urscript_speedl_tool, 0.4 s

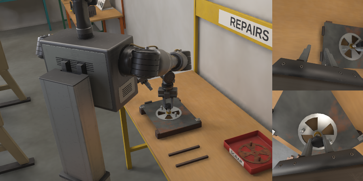R 112 996 1605, 0 100 0, 98 0 -22, 33. L 7 951 1789, 50 86 10, 20 0 -98, 46. Base. Camera 1095, -4 48 88, 100 9 0

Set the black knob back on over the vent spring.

speedl(in_tool([0.000, 0.000, 0.000, 0.00, 0.00, 2.14]), a=5) # right
rq_move(201) # right
speedl(in_tool([0.000, 0.000, 0.000, 0.00, 0.00, 0.00]), a=5) # left
rq_move(149) # left
set_base([0.000, 0.000, 0.000])
